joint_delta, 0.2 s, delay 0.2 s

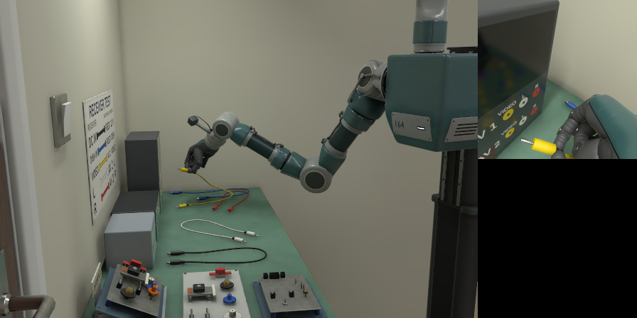R joints 16 26 32 94 -3 -80 61, 505 -579 117, 43 3 -90, 6 -100 0, 0, tips 16 38 106, 19 52 108, 7 45 63, -10 43 56, -22 42 50. Torso joints 727. Base. Camera 874 922 495, -34 -92 -21, -94 35 -1

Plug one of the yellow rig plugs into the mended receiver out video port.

R502388404583322420647500t506524482i506477480m500500501r500500500l501499500
